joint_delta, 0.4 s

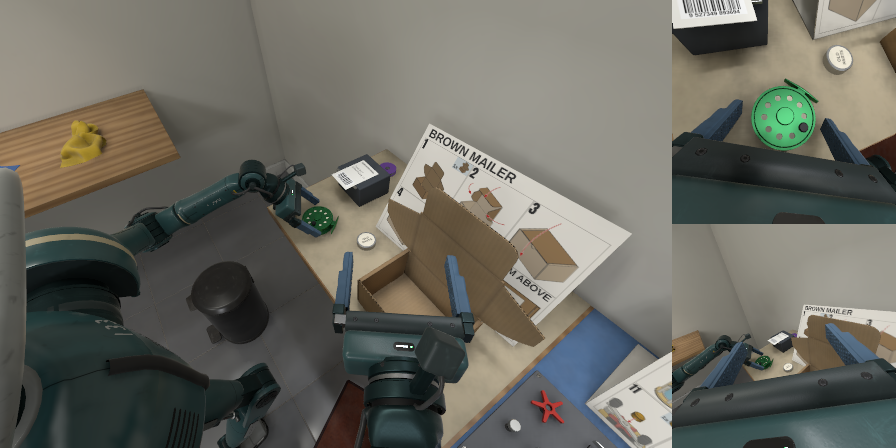R joints 47 33 -16 136 -120 65 15, 436 -73 1180, 63 77 -7, 77 -63 4, 110. L joints 16 49 -8 108 -119 73 -9, 512 313 856, 55 -32 -77, -49 -87 1, 110. Torso joints 336. Base. Camera 279 -202 1502, 32 55 -77, 83 -55 -5

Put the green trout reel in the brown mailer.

L500491490490490489495500 B500500500
